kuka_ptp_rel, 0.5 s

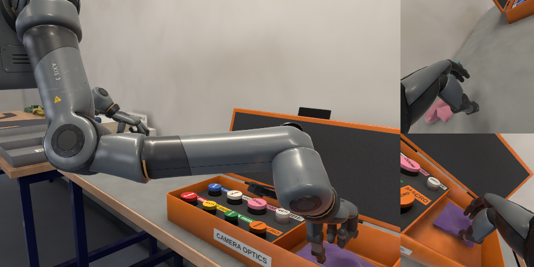R joints -8 27 46 81 62 -62 -54, 381 -656 64, 21 -1 -98, 98 -2 21, 39, tips 17 19 123, 26 75 125, 6 75 124, -13 40 66. L joints 47 78 -94 107 -31 -6 104, 488 189 94, 12 -9 -99, -74 65 -15, 68, tips 17 -4 123, 27 -89 125, 6 -89 125, -13 -40 67. Torso joints 821. Camera -159 -885 397, 67 71 -21, 73 -68 0

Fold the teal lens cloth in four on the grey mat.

R: PTP_REL {A1 -4.19, A2 -1.88, A3 0.25, A4 16.12, A5 -1.16, A6 -6.38, A7 9.75}
R: GRIP(40.3)
L: PTP_REL {A1 -0.06, A2 0.01, A3 0.07, A4 -0.03, A5 -0.02, A6 0.05, A7 0.01}
L: GRIP(68.1)
